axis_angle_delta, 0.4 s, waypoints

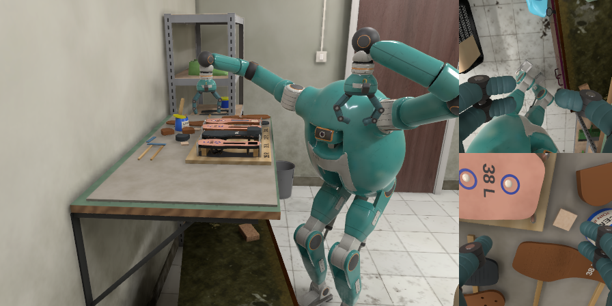R 364 -527 107, -1 -1 -100, 86 -52 0, 91, tips 0 -55 146, 12 53 147, -12 54 146. L 367 273 199, 0 0 -100, 65 -76 0, 35, tips 0 27 130, 12 -26 131, -12 -26 131. Base. Camera 1284 868 466, -57 -76 -33, -80 60 -1

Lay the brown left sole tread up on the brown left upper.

right position: -0.2 -4.0 -1.0; rotation: -0.01 -0.01 -1.00 29.9; gripper: 9.1; thumb: 0.0 0.0 0.0; index: 0.0 0.1 0.0; middle: 0.0 0.0 0.0
left position: 0.0 0.0 0.0; thumb: 0.0 0.0 0.0; index: 0.0 0.1 0.0; middle: 0.0 0.1 0.0
base: 0.0 0.0 0.0
